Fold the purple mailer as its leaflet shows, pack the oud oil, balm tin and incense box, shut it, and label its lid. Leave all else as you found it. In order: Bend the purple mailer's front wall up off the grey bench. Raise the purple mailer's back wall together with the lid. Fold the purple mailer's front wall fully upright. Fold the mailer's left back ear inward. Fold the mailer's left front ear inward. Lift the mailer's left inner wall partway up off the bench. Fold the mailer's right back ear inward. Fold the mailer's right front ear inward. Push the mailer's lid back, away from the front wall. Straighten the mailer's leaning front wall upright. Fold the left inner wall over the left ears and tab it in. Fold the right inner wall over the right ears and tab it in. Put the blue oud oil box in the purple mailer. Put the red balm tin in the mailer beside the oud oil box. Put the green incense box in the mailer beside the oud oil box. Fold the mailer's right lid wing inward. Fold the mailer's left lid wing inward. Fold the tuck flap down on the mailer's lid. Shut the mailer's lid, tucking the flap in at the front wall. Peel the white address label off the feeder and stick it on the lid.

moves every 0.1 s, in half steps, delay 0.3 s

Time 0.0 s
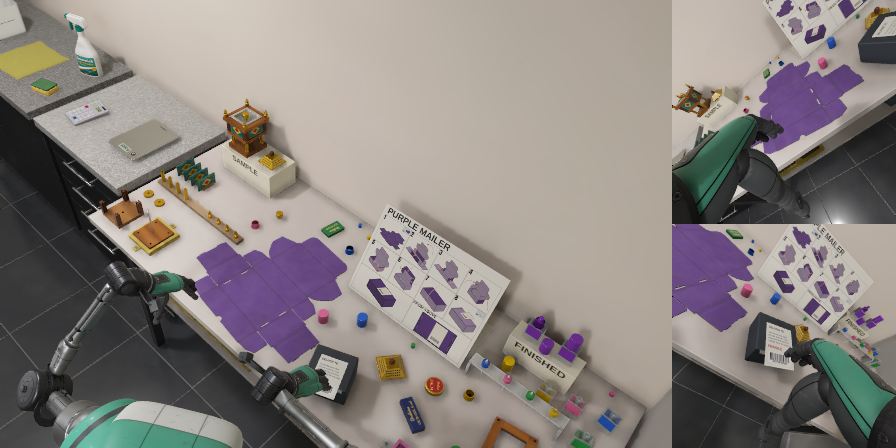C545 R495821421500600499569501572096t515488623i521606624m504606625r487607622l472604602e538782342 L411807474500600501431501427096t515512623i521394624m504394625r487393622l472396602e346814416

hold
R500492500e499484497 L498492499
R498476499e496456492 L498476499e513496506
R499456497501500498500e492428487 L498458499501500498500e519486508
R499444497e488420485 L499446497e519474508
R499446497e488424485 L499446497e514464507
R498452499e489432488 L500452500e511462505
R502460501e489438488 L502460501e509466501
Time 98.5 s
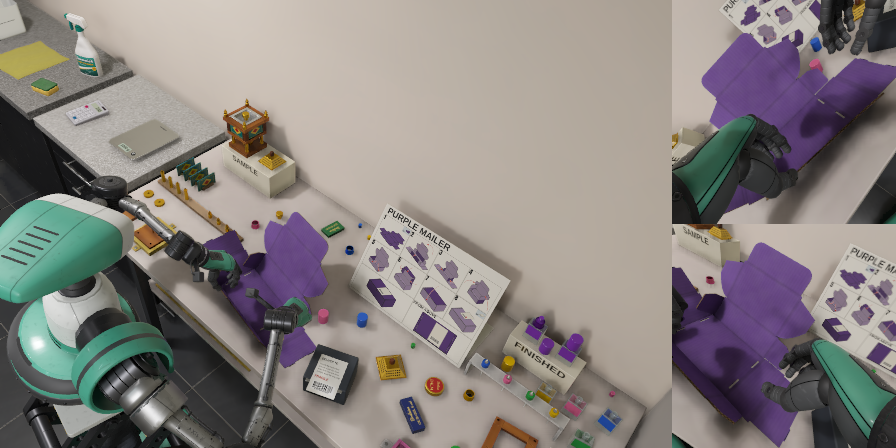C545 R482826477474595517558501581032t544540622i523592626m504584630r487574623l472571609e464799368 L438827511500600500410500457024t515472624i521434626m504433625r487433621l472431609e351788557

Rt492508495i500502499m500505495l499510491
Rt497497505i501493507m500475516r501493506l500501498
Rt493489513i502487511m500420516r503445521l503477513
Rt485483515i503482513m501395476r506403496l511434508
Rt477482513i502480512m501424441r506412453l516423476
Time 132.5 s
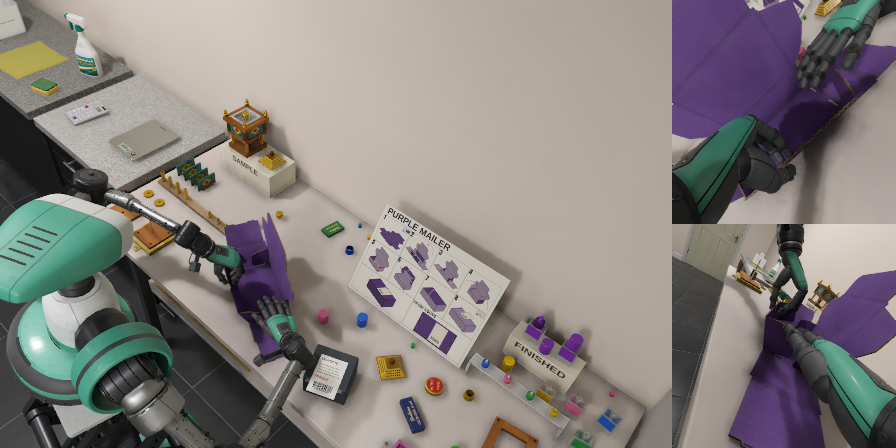C545 R471853484477592533467461586029t556604574i527644597m505653602r481645595l460623584e456815375 L439839525500600500401500484009t515466624i521442625m504443625r487446622l472443610e338784559

Rl502488512 L511502498493492522500t502475490i499511495m501503497
L513500494492490526500t504464482i499517492m501507495
L512502493493492529500i499518492m501509495
L510502492493492529500t504470485m500511495r500501500l500501500
Rl501487512 L508504491491492528500t504471485i498519491
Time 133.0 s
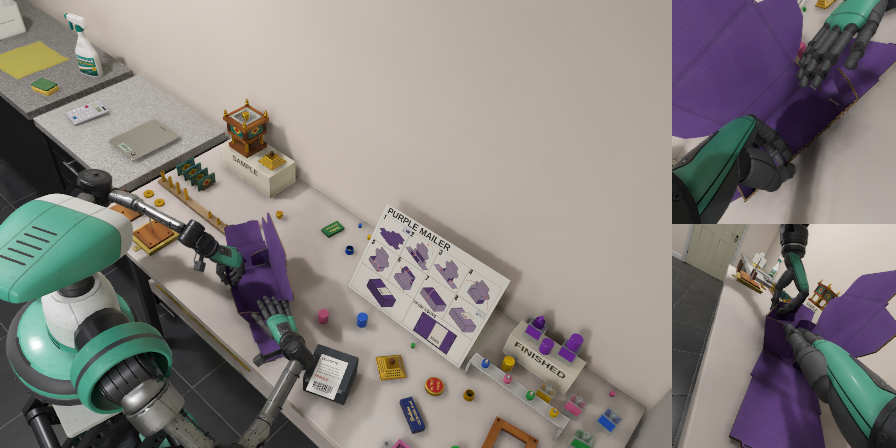C545 R471853484477592533468461586029t556604574i527644597m505653602r482645597l460623584e456815374 L440840525493600497402493481002t515462624i521445625m504446625r487449622l472447609e342784559

L508504491491490528500
L507504493492492526500
Rl500488511 L503504495496496517500
hold
hold
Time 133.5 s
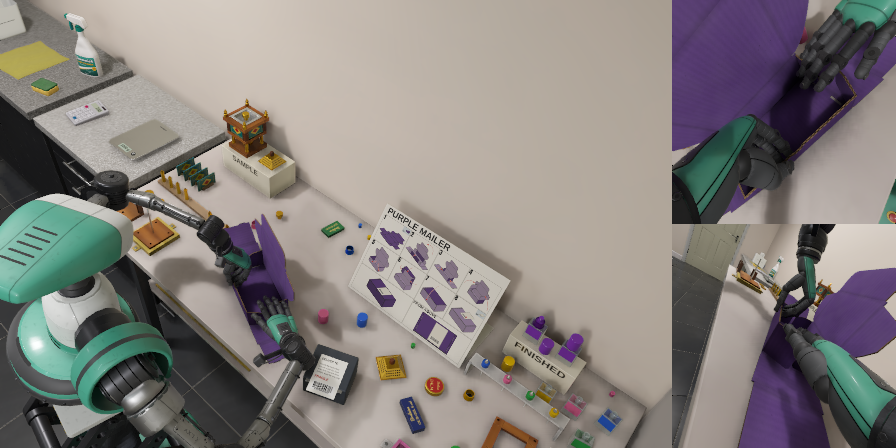C545 R471853484477592533468461586029t556604574i527644597m505653602r482645597l461623585e456815374 L442839523472595489408470474000t516459623i522445625m503447625r487450622l472448609e355784558

R502520501494500494500l500487511 L498502499503500495500
R507524504500500486500 L497502498505500489500
R511526505503500481500l499487511 L495504497507500486500
R511526505503500481500 L495504497507500486500e480496506
R513526506502500479500
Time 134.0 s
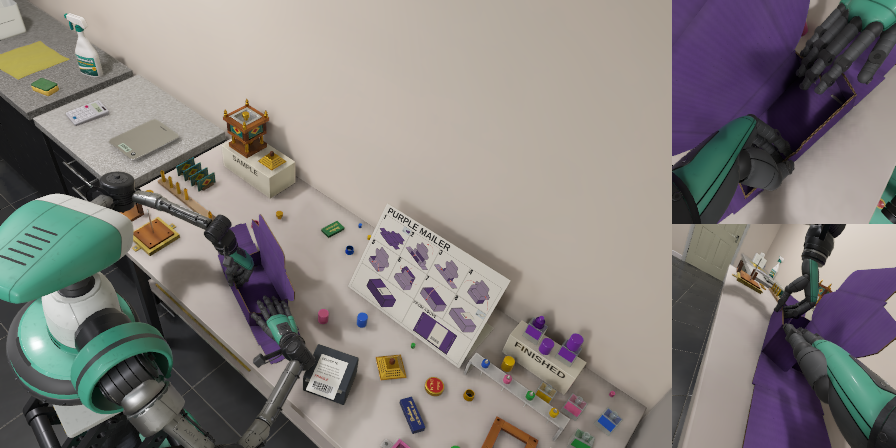C545 R471853484478592533467461586029t556604574i527644597m505653602r482645597l461623585e456815374 L442839523466593487411464472000t516459623i522445625m503448625r487450622l472448609e358784557

R514526504502502482500l499488510
R511524502498502489500 Lt502471485m502508495
Rl500490509
R501520498492500502500i501498502
hold
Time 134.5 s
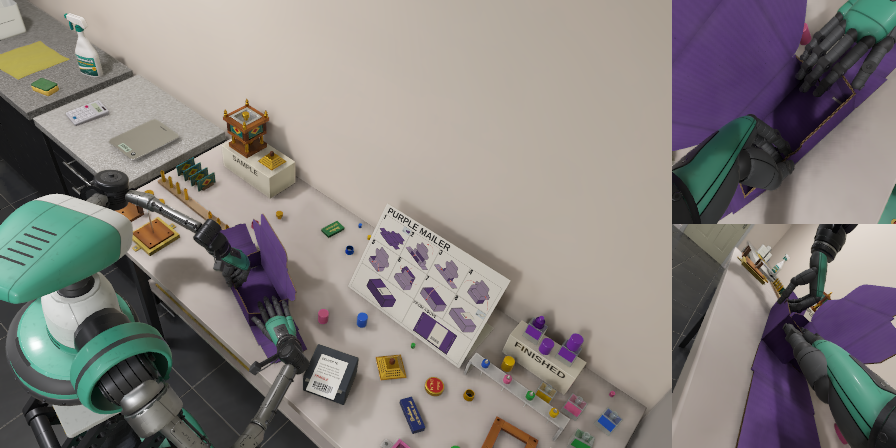C545 R474855486496591542459460582030t556604574i527644596m505653602r482645597l460621587e453816372 L442839522477597492408476471000t516459623i522446625m503448624r487450622l472448609e354783558

Rr500498502
Ri501498502l500491508
R499518502493500500500r500498503
R499520504i502498502
R498522506496500499500i502498503l501492508
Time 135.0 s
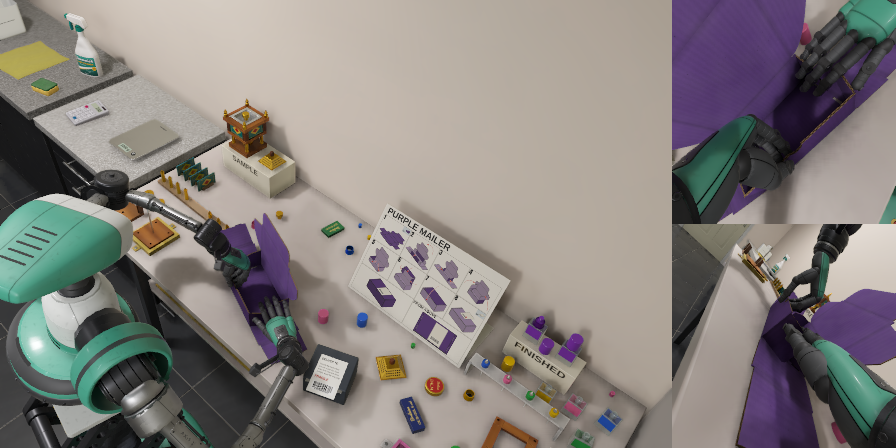C545 R475856487499590544458459581029t556604574i526644596m505653602r482646596l460621587e453817372 L442839522477597492408476471000t516459623i522445625m504448624r487450622l472448609e354783558

R498522506496500499500i502497503r501496504 Lt502472485i498519491r501501499
R497524508494500498500i502497503l501493506
R497524508494500498500l501493506 Lr501504498
Ri502497504r500497503l501493506 Lt503473486r501506497
Ri503497504l501494506
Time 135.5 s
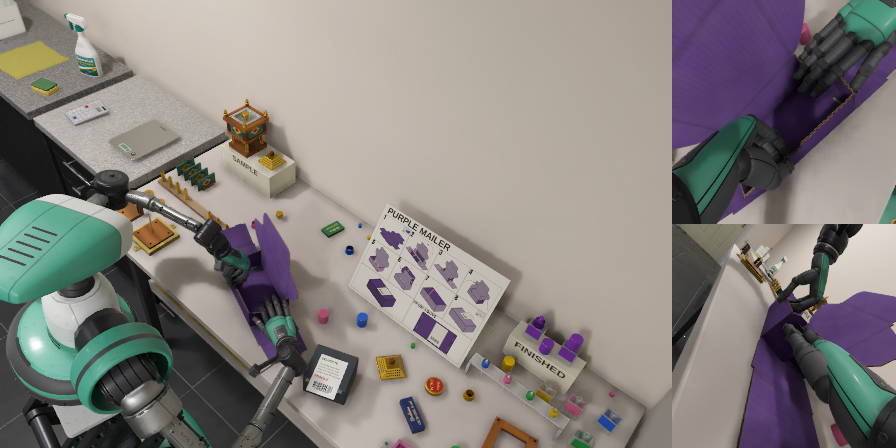C545 R475856488500588547458457580029t556604574i526644596m505653602r482646596l460620588e452818373 L442839522477597492408476471000t516459623i521445625m504448624r487450622l472448609e354783558

Rr500497504
Ri504498503r500496504l501495505
Rr500497504l501496504 L501504503500500500500t503474488m501508496r500504498
L499502502502500494500t501487495i501509497m501504498r500502499
Ri504496505r500496505l501497503 L497500501504500486500t500501500i500499500m500499500r501500500
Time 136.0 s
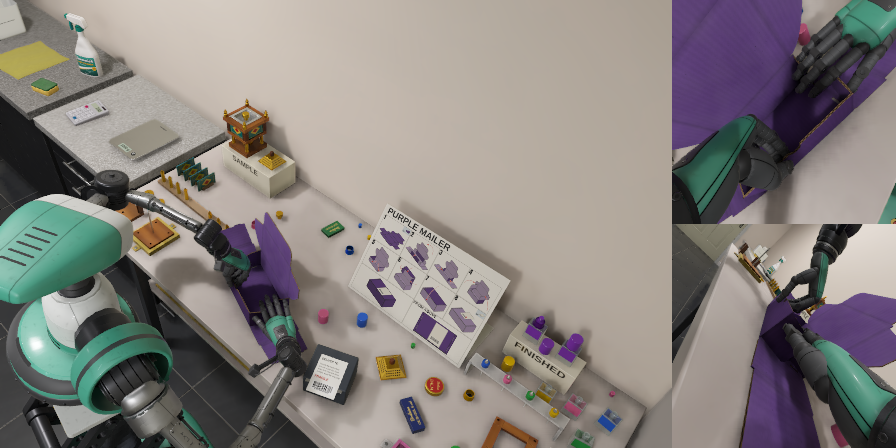C545 R475857489501587549459456580029t556604574i526643597m505653602r483646596l460621588e452818373 L442839522477597492408475471000t515459623i518446624m504448624r488451621l472448609e354783558

Ri504495505r500496505 L498500499507500483500r500499500l500499500
Rl501498502 L498500499506502480500t500501500i499499500m499499500r500498500l500498500
R497522501491498496500t499500501i505495505r499495505 L498500499507502478500t500502500i499499500m500498500r500498500l500497500
Rr499494506 L498498499507500478500t500503500i500497500m500496500r500496500l500496500
Ri505497504l502498502 L500474500504500483500t500510500i501490500m500489500r500486500l500489500
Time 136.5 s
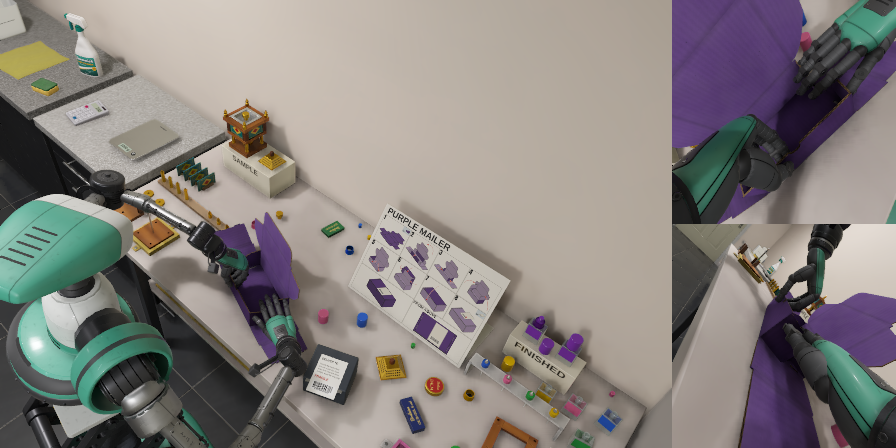C545 R475856489500587548459456580030t556604574i526645595m505653602r483646596l460621588e452818373 L442839522485599495406484471001t515461623i519444625m504446625r488450622l472448609e350784559

Rt501499500r499495506l502499501 L502440501501500491500t500512501i502488500m500487500r500488500l500485500
Rr499495506 L496430517502510494500t500510501i502491500m500490501r500486500l500489500
Rt499500500i505496504l501499501 L487452537500524493500l500492500
Ri504495505 L479472553497534491500
L476478558496538488500i501500500
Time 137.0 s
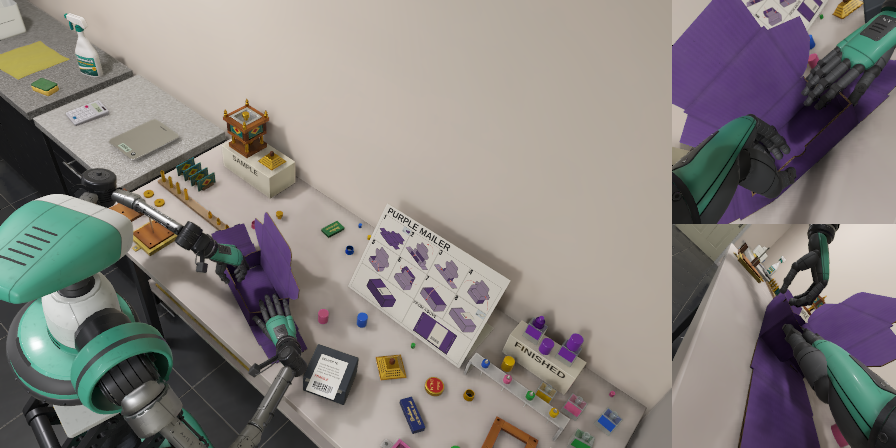C545 R475857489500588548459456580030t556603574i526645596m505653602r483646596l461621587e452818373 L442831522501600500404501471023t515472624i519433625m504434624r488437622l472434609e344783559

Rr498494507l501500500 L475478560497538486500t500501500
Rt501500500i504496504r498493507 L478478559497538486500
Rr498493508l501501500 L478480559499538487500
Rt499501500 L479478558499538487500
Ri504496504r498493508l501501499 L478480559498536489500
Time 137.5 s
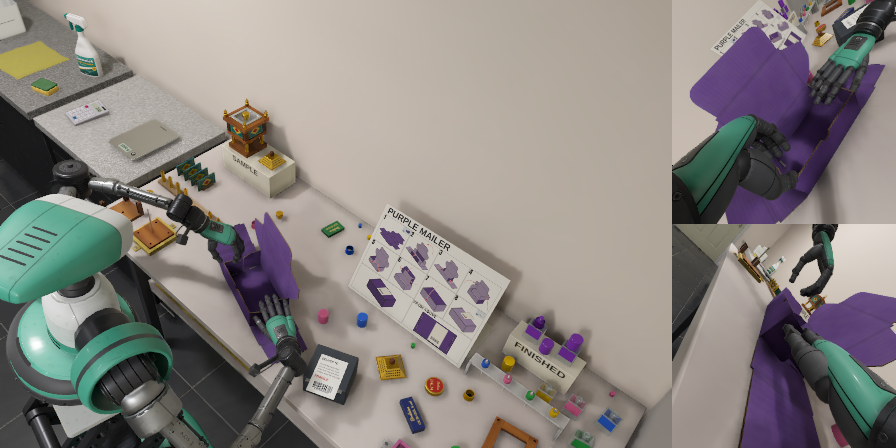C545 R475857489500588548459456580029t556604574i527643597m505653602r483646596l460621587e452818373 L437824533509600498400509499029t515475624i521431625m504431625r488430622l472429609e327776560

Rt499500500l501499501 L478480559496538488500
Rt499500500 L477480557497538486500
Ri504496504l501501499 L479478558499538487500
Rr498491509 L478488559498538489500
Ri504497504 L478502562494536491500e520506506
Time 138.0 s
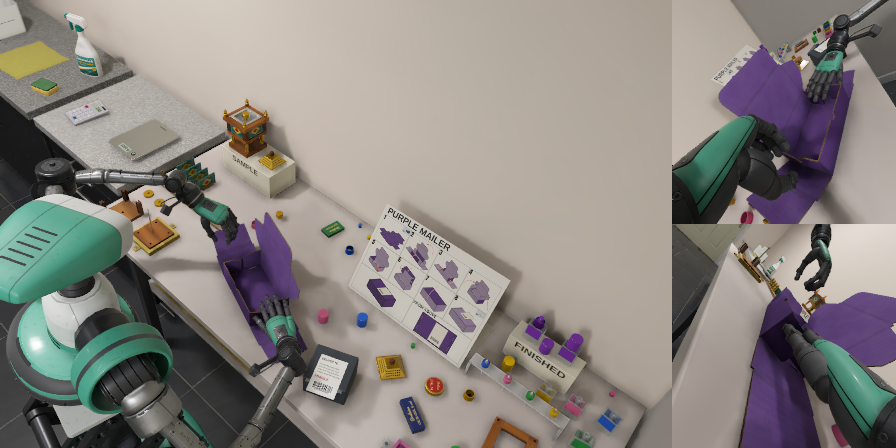C545 R475857489500588548459456580028t556604574i527642598m505653602r482647595l461621587e452818373 L430817549519598491408521534029t515475624i521431625m504431625r488430622l472429609e317774557

Rt499501500r498491510 L476512566493534493500
Ri505497504r498491509l501501498 L478514567494532494500
Ri505498503 L478516567496532495500
Rl500502497 L478516567496532495500
Rr498492509l500503497 L483512551498524496500
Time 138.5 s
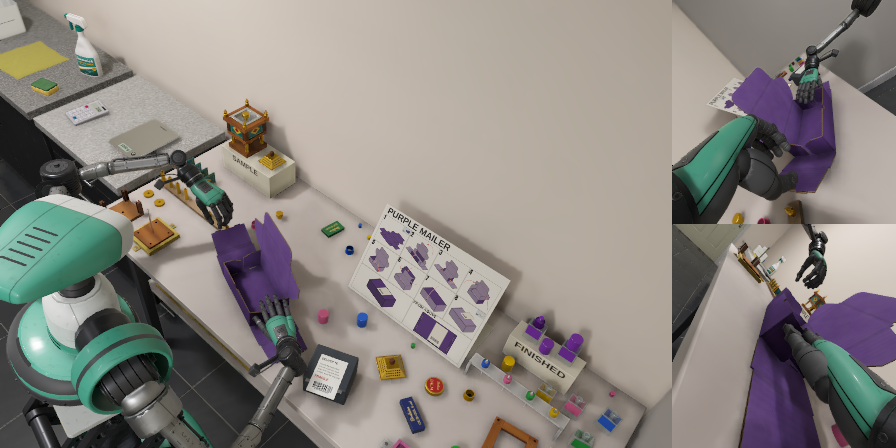C545 R475857489500588548459456580029t556604574i526643597m505653602r482646596l461621587e452819373 L424816564523595481426530560029t515475624i521431625m504431625r488430622l472429609e320775558

Rr498491509l500504496 L492506526498512499500
Ri505494507r498491509 L500502507500504500500
Rt499500500i505493508
hold
Rl500504495 L499514504498500499500
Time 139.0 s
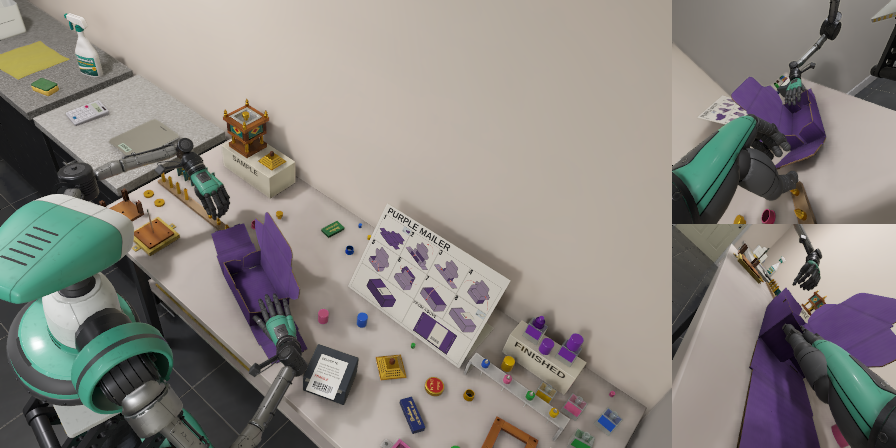C545 R475856489500588548459456580031t556604574i527647593m505653602r482645597l460621587e452819373 L420819576522594473440535572029t515475624i521431625m504431625r488430622l472429609e331779560

R497522501491498496500t499501500i505495505 L495552516493502496500
R496522499489498498500t498501500i505496504 L492582523490504493500
Ri505495505 L496580514488504492500
R496522499489498498500r498491510 L502560501491502492500e519520496
L503550495493500493500e515518495
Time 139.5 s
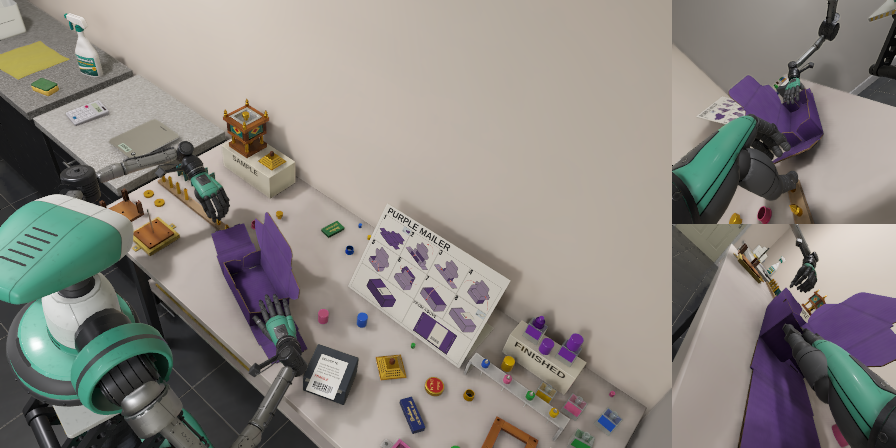C545 R475857489499588548459456580029t556604574i527644597m505653602r482645597l460622586e452819373 L419825577524593471442538572029t515475624i521431625m504431625r488430622l472429609e332781560

R496522499489498498500 L506542492494500494500
L510526485493500496500
R496522499491498499500i505497504 L517502478493500496500
L523478469492502494500
Rt499501499i505496504r498489512 L526464464492506494500t500501500i500499500m500498500r500499500l500498500
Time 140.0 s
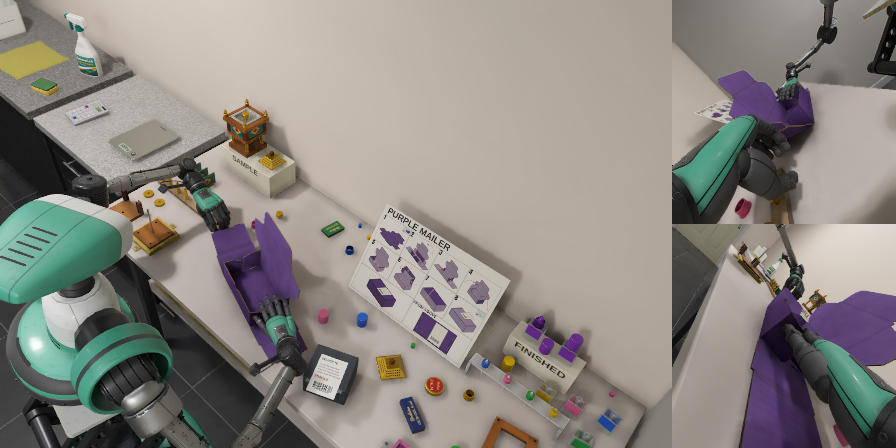C545 R475857488498588547460456581029t555604574i527643597m505653602r482647595l460623585e452818373 L419838577529589464445546570029t515475624i521431625m504431625r488430622l472429609e338788558

R497522501r498488512 L529466464492508494500e505510496
L533478462492508494500t500503500i500497500m500497500r500497500l500497500e511514495
Ri505496504 L537492455490508493500r500498500e516520494
Rr498487513 L539498452488508492500t501504500i500496500m501496500r500497500l500497500e523526491
Rt499500500 L539504452488510492500m501496500
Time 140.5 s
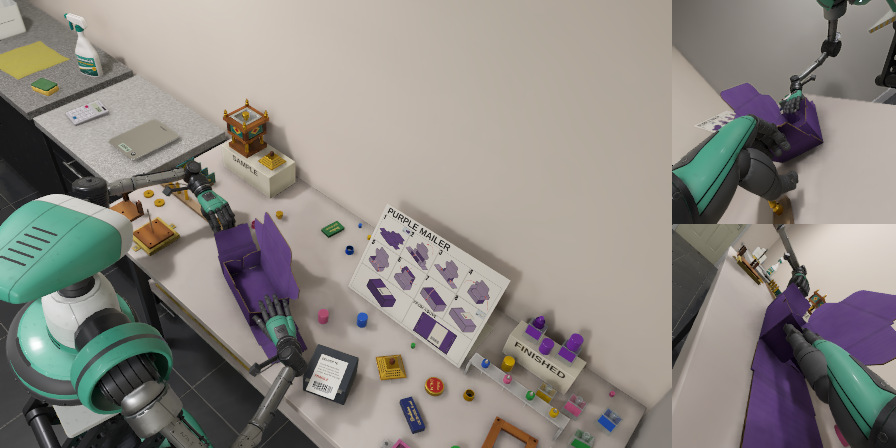C545 R475857488497588547460456580029t555604574i527643597m505653602r482646596l460623585e452818374 L425833567532584456451554568031t514476624i521430625m504430625r488429622l472427609e338789558

L537506455492510494500t500504501i500496501m501494500r500496500l501496500
L534506455493508496500t500504501m500494500r500496500l501496500
Rr499487513 L530504458495504497500t500504500i500497500m500494500r500496500l500496500
Rt499500501l500503497 L524502463492502497500t500503500i500497500m500494500r500497500l500497500
Rt498500501r498486513 L521502468492502497500i500496500r500498500l500498500e508522488
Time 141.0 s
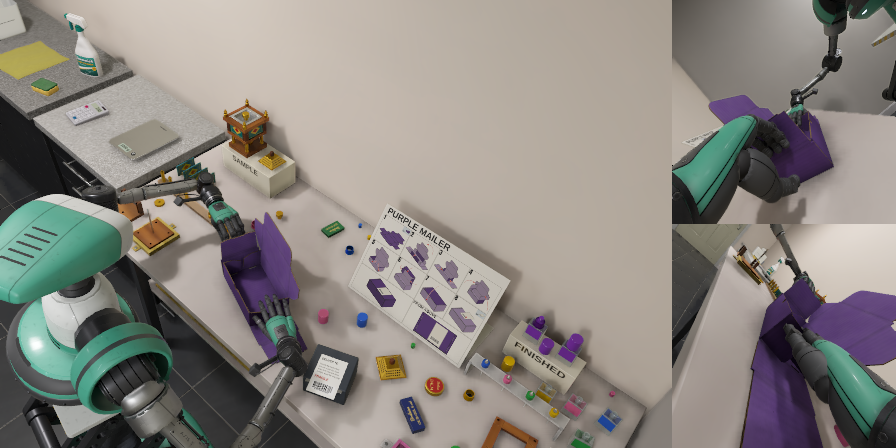C545 R475857489498588547460456580029t555604574i527643597m505653602r482646596l460623585e452818373 L435832555532578447460562567042t515482625i521424626m505424625r488424622l472422609e344795555

Ri504497504 L521502468493500496500i500494500m499496500
Rt499500500r498486513l500503496 L517504471497500498500i500493500
Rt498501500i504497504r498486513l500504495 L511504483498500499500i500494500m500501500
Lm500503500
Rl500503495
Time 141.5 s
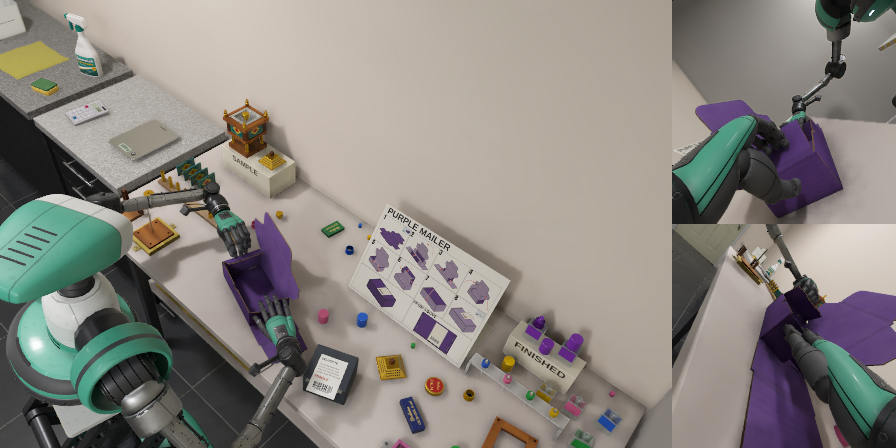C545 R475857489498588548460455580030t555604575i527644596m505653602r483644598l460623586e452819373 L440832546534574442463567564050t515485625i521423625m504418625r488421622l473419609e346800553

Rt500501500i504494507r498487513l500504495 Li500501500m500503500
Ri504493507 L503504499502500501500i500503500m500504500
R496524499488498497500i504493507r498488512 L507504493507504504500t500496499i500502500m500501500
R496524499488498500500t495502500l500503496 L512504486512506508500t501491499i500504500m500502500
R496522499487498501500t494502500i505497503l500502497 L512506486515506510500t500501500i500501500
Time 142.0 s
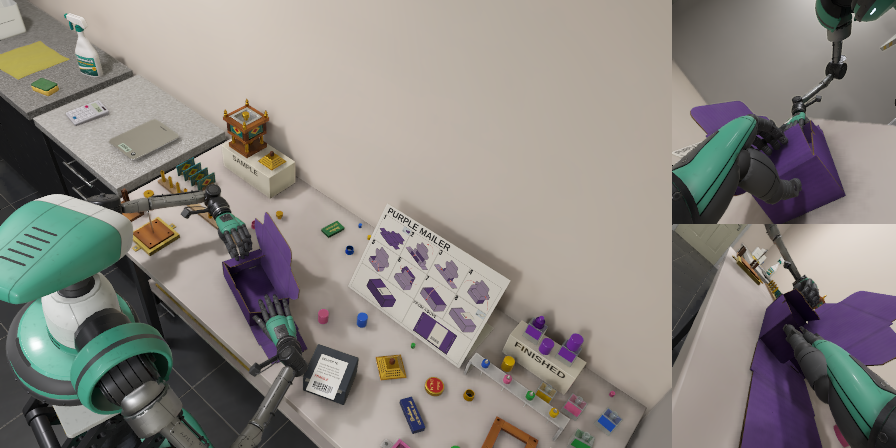C545 R475856489497588548460455580030t555604575i527645595m505653602r483645598l460623586e452819374 L441832544534573442463568564052t515485625i521419625m504418625r488420622l473419609e346800553

R496522499487498501500t498501500 L508508491517502511500m500501501
Rt501500500l500503496 L507510493519500510500t500504500
Ri504498502 L507512493521500512500t500502500
Rt502499500i504498502 L507512493523502513500
L506514494524500514500t500499500r500503500l500503500
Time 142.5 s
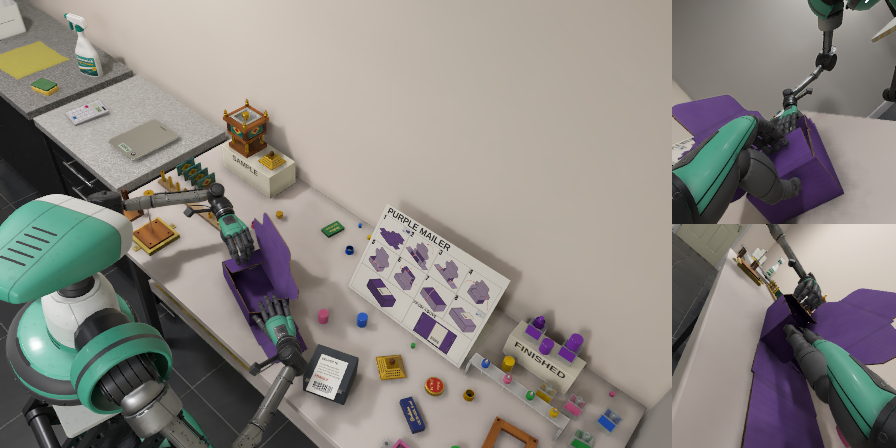C545 R474856488495588546461456581028t555604575i527642598m505653602r482645597l460623585e452818374 L442834542527582450461557572048t515485624i521421625m504422625r488420622l473419609e348798554

Rt501500500r498486513 L505514496524500514500t500492500i500503500m500502500r500506500l500506500
Rt499500500l500502497 L504514498521500512500i500504500
Rr498486513 Lr500504500l500504500
Rt498501500i503498502 Li500502500m500503500
Rl500502498
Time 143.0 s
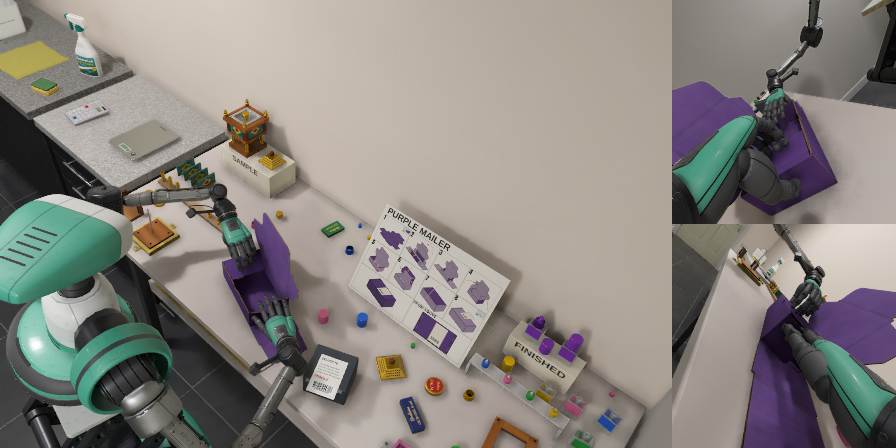C545 R474857488495588546461456581029t557603574i527643597m505653602r483645597l460623584e452818374 L443837541517593468456536582047t515484624i521423625m504422625r488425622l473423609e348795555

Rt496502500 Lm500502499
Rt501500500i503498503 L502506501500500500500m500503499
L503510499507500504500t501495499
L503516499513500509500i500501500e507486504
Ri502497504 L504518498517500511500
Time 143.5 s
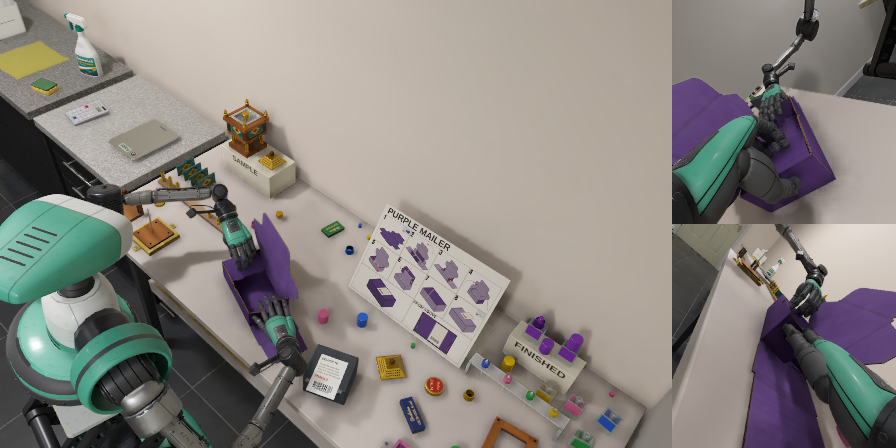C545 R474857488496588546461456581029t555604574i527643597m505653602r483644598l460623585e452818374 L443837541516595472455532583044t515483625i521425625m504423625r488427622l473425609e348794556

Rt499500500 L503520499519502510500
Ri502495505 L503520499518502509500t501495500i500503500m500503500r500503500l500503500
Rr497488512 L502518504515500510500
Ri503495505 L501516506515500510500t500495500i500502500m500503500r500503500
Rr497488512 L499516504513500509500t500495500i500502500m500503500r500503500l500502500
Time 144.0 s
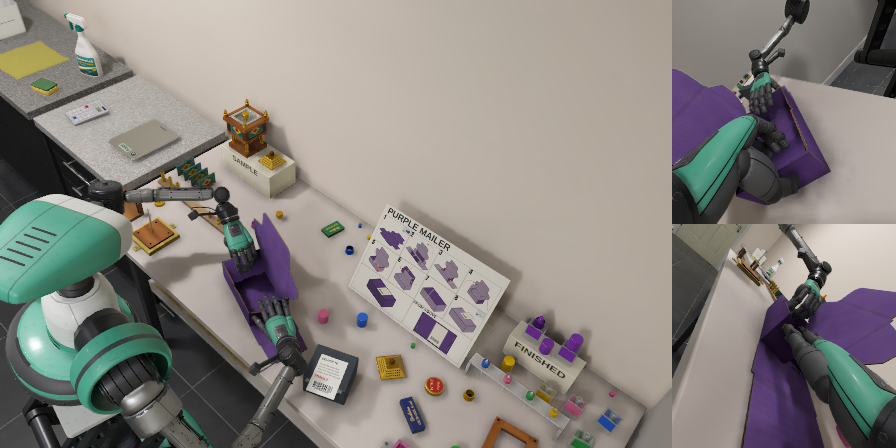C545 R474856488495588546461456581031t556604574i527646594m505653602r483644598l460623585e452818374 L443840541508599485454517587039t515480624i521426625m504425625r488427622l473426609e349791556

Ri503497503r498487513 L499514504i500503499m500503500r500501500l500502500
L501510506500500500500t500496499i500503499m500503500r500501500l500503500
Rr498487513l500501498 L500510507497500498500t500495499i500504500r500501500l500503500
Ri504498502 L499508509494500498500t500494499m500502500r500502500
Ri504499502 L499506509489500495500t500494499i500504500m500502500
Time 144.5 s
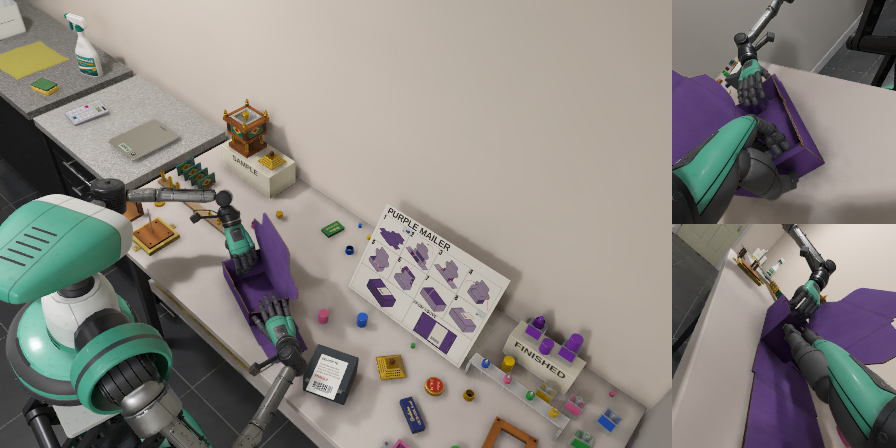C545 R474857488496589546461456581029t556604574i526642598m505653602r482646597l460623585e452818374 L442843542503600495453505588030t515475624i521430624m504430624r488431621l472430609e351789557

Rl501501499 L499504509486500493500t500493499i500505499m500504500l500502500
L499504509484500492500t500493499i500506499r500502499
L499504509484498492500t500492498i500507498m500505499r500503499l500502500
Rl500501499 L499502509484498492500t500492498i499508498m500505498r500502500l500502500
Rl500501500 L499502509484500492500t500490498i499508498m501505499r500501500
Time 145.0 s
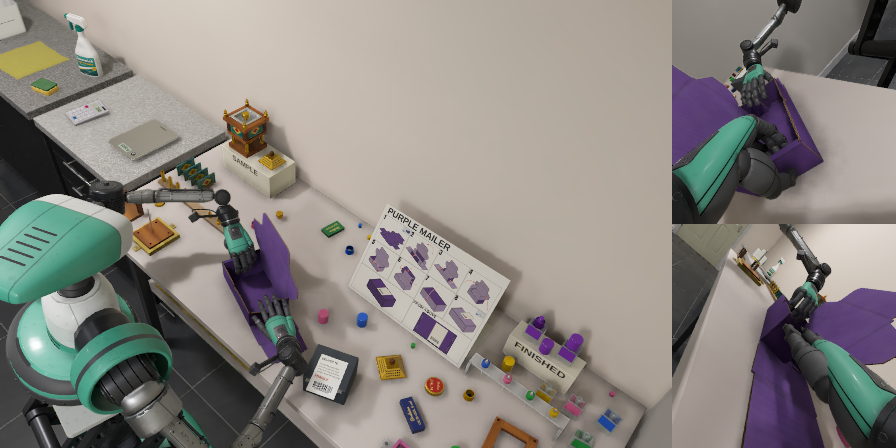C545 R474856488496588546461456581030t556604574i527645596m505653602r482645597l460623585e452818374 L442843543507599488453514587023t515471623i521433625m504432625r488433622l472433609e350791556

L500502507484500492500r500502500
Rr498487512l500501499 L500502507484500492500t501490498i500508498m500505499r500503499l500501500
Rl501500500 Lt501488497i500510498m500506498l500502500
Rl500502497 Lt501487496i500511497m500507497r500503499
Lt501486495i500512496m500508497l501502500
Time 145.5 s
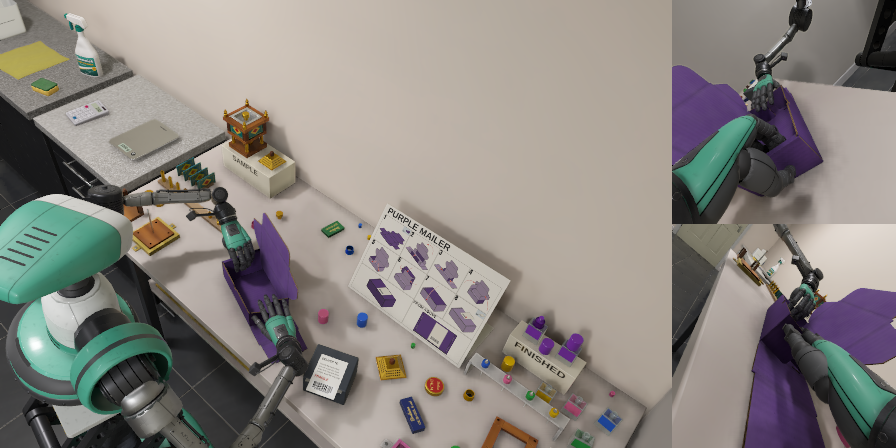C545 R474856488495588546461456581030t556604574i527644596m505653602r482645597l460623586e452818374 L441843544514596475455529584017t515467623i521436625m504435625r488435621l472435609e348794555

Lt501484495l501502500
Li499513496r501504499
Rr498489510l500503496 Lt501482494
Rl500503495 L502504504491500496500
Rl500503495 L500506507478500490500t502480493i499514495m501508497r500504499l500503499
Rl500502495 L500506507473498487500
Rr498489511l500502495 Lt502479492i500515494m501509496
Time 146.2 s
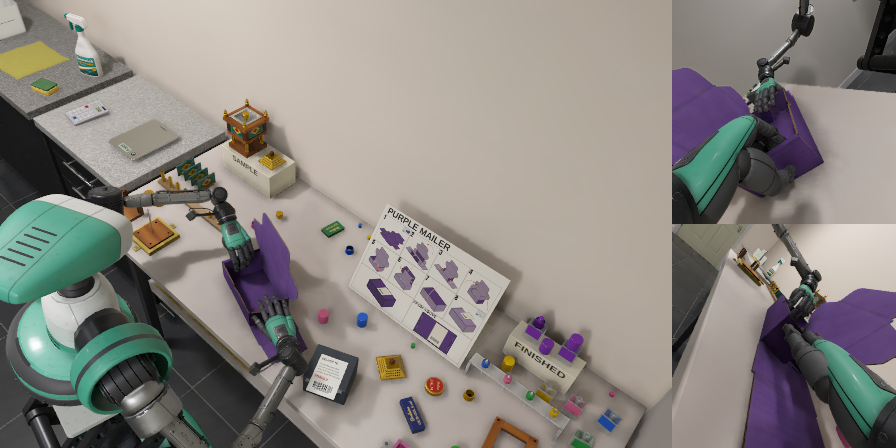C545 R474856488496588546461456581030t556604574i527644596m505653602r482644598l460622586e452818374 L441843544515595472455532584016t515467623i521436625m504436625r488435621l472436610e348795555

Rl500502495
Rr498490510l500502494 Lt502478492i500515494m500509496r500506498
Rr498490510l499503493
Rr498490510l500502495 L503504502492500497500t502477491i499514495
Ri504496504l499506491 L502506504482500491500t502476490e506510494
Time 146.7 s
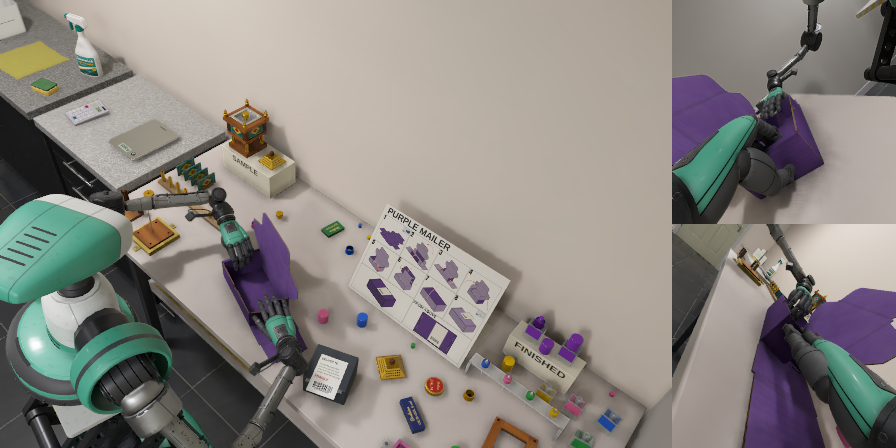C545 R474856488495589546461456581030t556604574i527644596m505653602r482644598l460622586e452818374 L441844544521589460458545579012t515465622i521438624m505438625r488436621l472434609e349798554

Rl500502498 L501506506477498487500
Ri503495504l500499502 L502504504484498492500t502475490i499514494r501504499l501505499
Rr498490510l500496507
Rt499501500
Ri504499501l500497505
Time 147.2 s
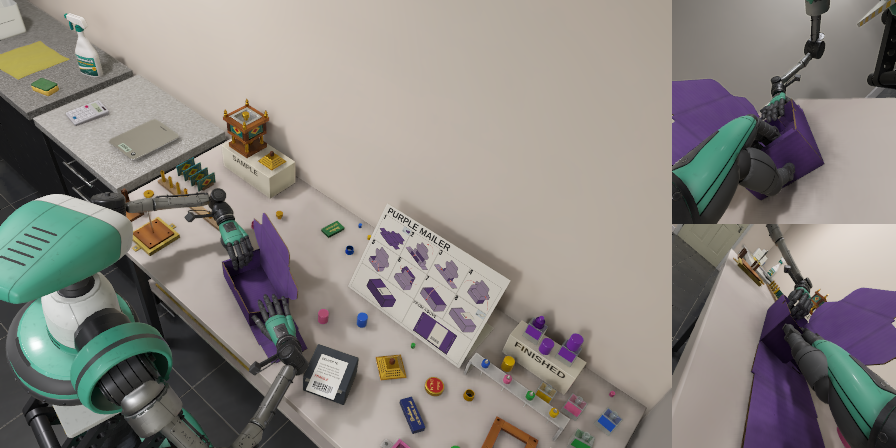C545 R474856489495589546460456581029t556604574i527643597m505653602r482645597l460627577e453818374 L441844545525585453461553575009t515464622i521440624m504439624r487438621l472433609e350800553

Rt500500501l501496505 L503502502492496497500
L502502504487496494500
Ri503499501l500497504 L501502506481496492500t502477490r500505498l501506499
Rt499500500l500496505 L501500506478496490500
Rt501500500i503500501 L501500506481496490500
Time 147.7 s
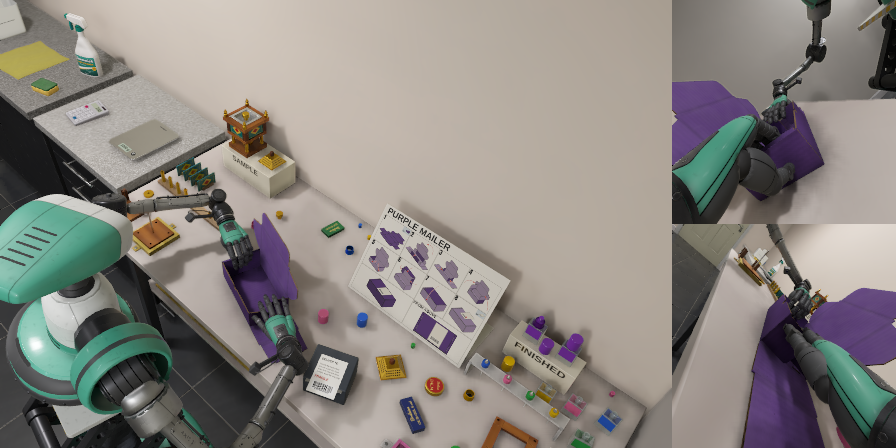C545 R474856488496589546460456581028t555604574i527641598m505653602r482645597l460625582e452818374 L441844545525584451462555574009t515464622i521440624m504440624r488438621l472432609e350800553

Rl501496505
Rl501496506
Rt499500500r498491510l501495506 Lm500504498l501507499
Ri502497503l501496505
L502500504491496496500t501485495i500509497m500502498r500503499l501504500
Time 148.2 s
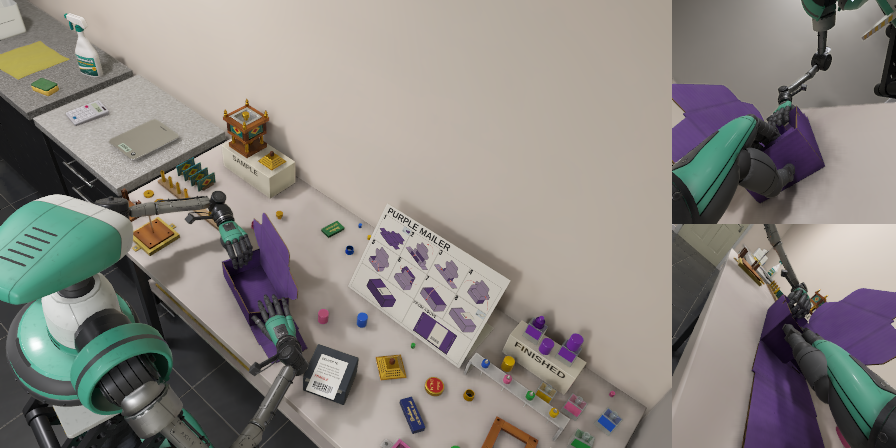C545 R474856488496589546460456580030t556604575i527643597m505653602r482645598l460625583e452818374 L441844545528579445464562570010t515465622i521439624m504440624r488439621l472431609e352802551

Rr499488512 L502500501503496502500t500497500i500502500m500501500r500501500l500501500
R500524500487500501500i502498502 L502500501514496507500t500501500i500499500m500499500r500499500l500499500
R498524499 L503500499519496510500l499500500
Rt501500500r498489510l500496505 L504502498523498513500l500501500
Ri502499502 L505502496527498513500i500501500l500501500
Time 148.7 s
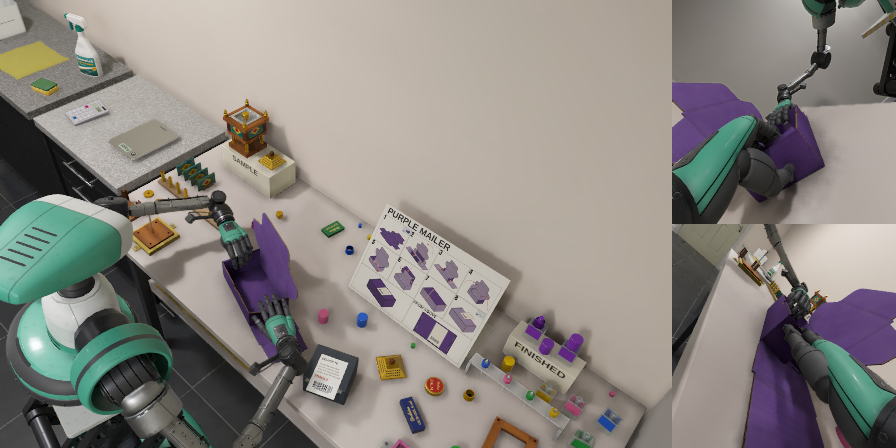C545 R474856488496588547460456580029t555604575i527642598m505653602r482646597l460624584e452818374 L441844545526581448462559572011t515465622i521439624m504440624r487438621l472430609e351801552

Rt499501500r498491508 L505504496529500514500t500504502i500496502m500497501r500497501l500502500e491472513
Rt499501500i502499502l500495505 L505506496526500515500i500496501m500499501r500501501l500506500
Rl500495506 L504508498524500514500t501499501i500499500m500499500r500498500l500502500
Rl500495505 L504508498523500513500t500502501i500500501m500498500
Rt501500500i503496504l500496504 L504508498523500513500i500500501r500498500
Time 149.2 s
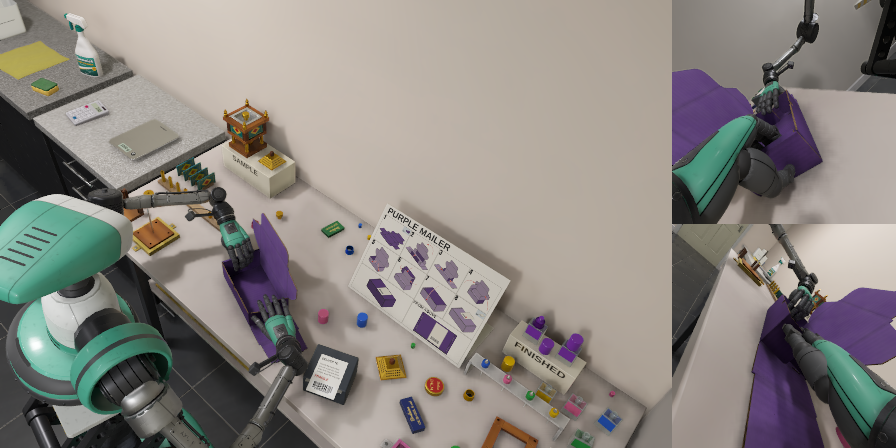C545 R474856488496589546460456581030t556604575i527644596m505653602r483643599l460624584e452818374 L441844544517593469455536582014t515467622i521438624m504438624r487437621l472431609e348796555

Rt500500499i503496505l500495505 L505510496523500513500
Rr497493507l500497502 L507508497519500510500
Rt499500500i504498503r497493507l500497502 L504504498512500508500
Rt498501501i504495505l500498500
Rt500500501i503494506r498494506l500499499 L501502503
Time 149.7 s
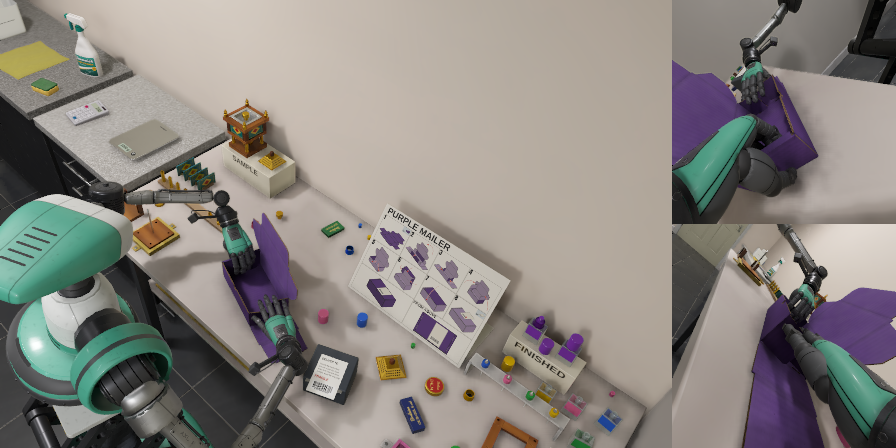C545 R474856488496589546460456581030t557604574i526644596m505653602r483643599l460621588e452818374 L441846544506599489452512587020t515471624i521435626m504435625r487435622l472433609e349792556

Rt499500500i504493507r498495506l500500499 Lt500496500i500506499m500504500r500505500l500505500
Rt501500500i504493507l500501498
Rt499500500i505497502r498495505 Lt500496500i500506500m500505500r500505500l500506500
Rt499501500i505498501r498495505 Lt500496500i500504500m500505500r500506500l500506500
Ri505498500l500502498 Lt500496500i500499500m500505500l500506500
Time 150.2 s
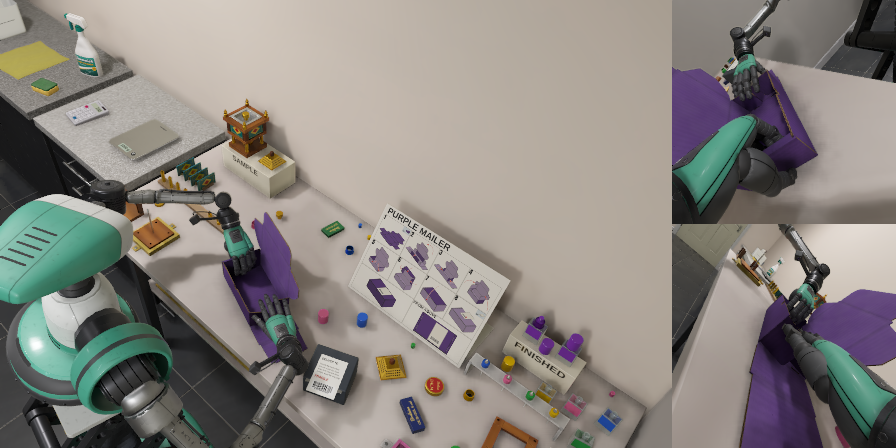C545 R474856488495589546461456581030t557603575i526643597m505653602r482644598l460621587e453818374 L441846544502600495452506588019t515470624i521437626m504436625r487436622l472434609e350791557

Rt498501500i504494505r498495506l500502497 Lt500498499i500502499m500501499r500501499l500505500
Rt498501500i505496502 L501504503t502484494i499510497m500503498r501504499l501502500
Ri505494505l500502498 L502504504500500500500t504471487i499516494m501506496r501505498l501503499
Rt499500500i505496501r498494507l501500501 Lt504465483i499518492m501509496
Rt498501500i504498500 L502502501t504468484r500505498
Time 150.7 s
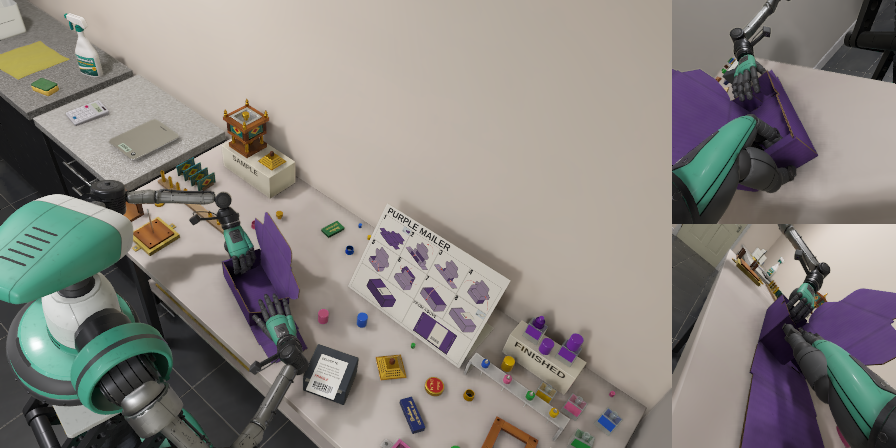C545 R474856488494589545461456581030t556604574i526644596m505653602r482645597l460622585e453818374 L441846544502600495452506588011t515467625i521441625m504442626r487442622l472442610e350791557

Rt499500500i503499499l501499502 L502502501497500498500
Ri502501499r499491510l501499503 L502502501491500496500i498516493
Rl501498503 L501500503486498493500
Ri501501499r499490511 L501500506482498491500
Rt498500501i501499502r499489512l501499502 L501500506481498490500
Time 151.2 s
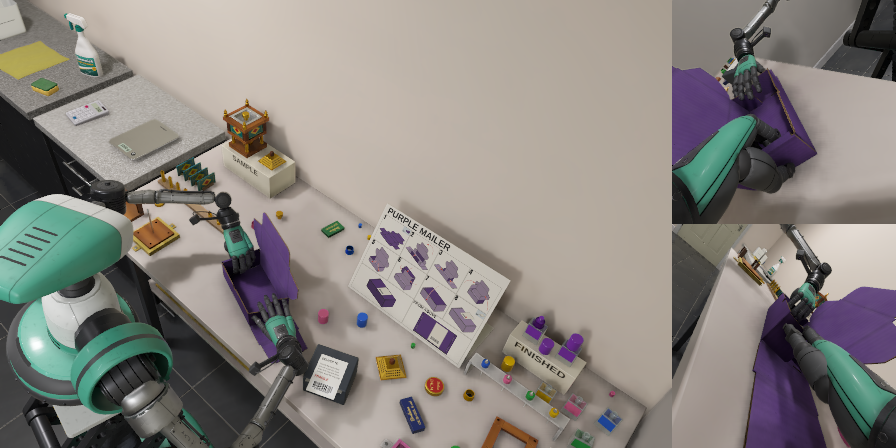C545 R474857488495589545461457581028t556604574i529641597m505653602r482649593l460623583e452818374 L441847544503600494453506588003t516463623i522445624m505444624r487444621l472443609e350791556

Rt498501501i500499502r499488512l501498503 L501500506482498491500
Rr499488512 L501498506482498491500
Ri500499503r499488512l501497503 L503498507482498491500
Rt499500500r499488512 L503498507485498490500t503470485r501506498l502506498e497504498
Ri501498503l501498502 L502498504490496493500
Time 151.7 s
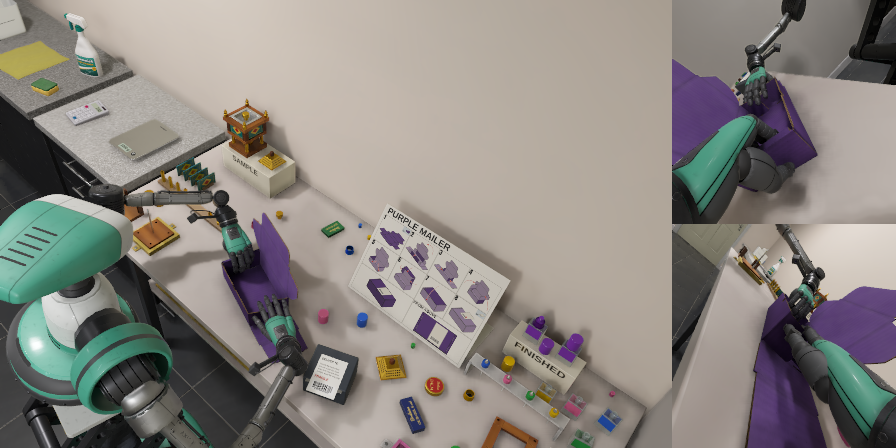C545 R474857488496589546461457581029t555604574i528643595m505653602r482647595l460623585e452818374 L440847544510598480454522586003t515462623i521444625m505444624r487443622l472441610e349794555

Ri502498503l501499501
Ri502497504r499489511 Lr501506497l501505499
Rt498501499
Rt500501499i502495506 L503498502502496501500
Rr499490510 L504498501514496507500
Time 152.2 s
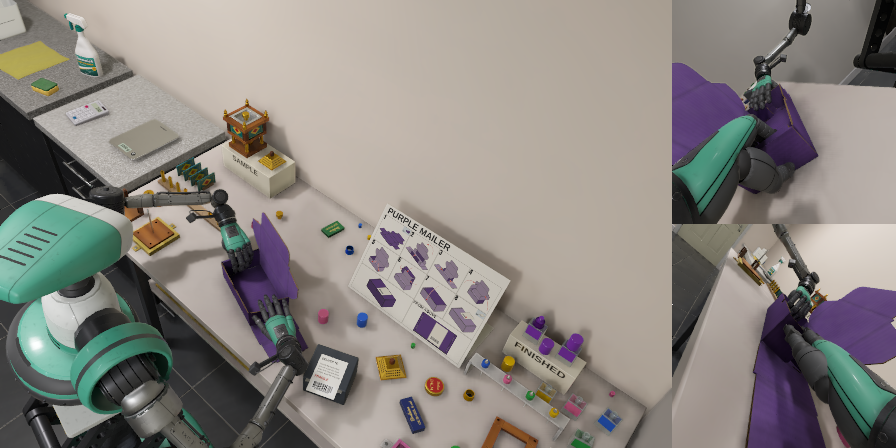C545 R474856488496589546461456581030t555604575i527646594m505653602r482644598l460622586e452818374 L440847545514595472456532584004t515463623i521444625m505444624r487443622l472440610e349795555

Rt499501500i502495506l501500500 L505498496526498512500
Rt500500499 L505500496531498515500t503471486l501505498
L504504493531498518500
Rt502500499i502495506r498490510 L504504493534498518500
Rt498501500 L504502493534498518500
